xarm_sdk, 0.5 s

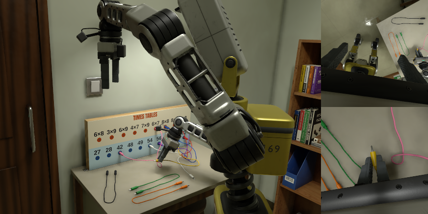R 269 -472 73, 44 13 -89, 29 -96 0, 11. L 401 -42 523, 0 0 -100, 0 -100 0, 110. Base. Camera 176 805 668, 8 -97 -25, -100 -9 3
right.set_servo_cartesian([268.9, -472.3, 72.8, -180.0, -27.7, 16.9])
right.set_gripper_position(81)
left.set_servo_cartesian([401.1, -42.4, 523.1, 180.0, 0.0, 0.0])
left.set_gripper_position(850)
base.move(0.0, 0.0, 0.0)

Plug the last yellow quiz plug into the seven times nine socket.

right.set_servo_cartesian([280.0, -517.3, 147.9, -180.1, -27.7, -21.2])
right.set_gripper_position(0)
left.set_servo_cartesian([401.1, -42.3, 523.0, 180.0, 0.0, 0.0])
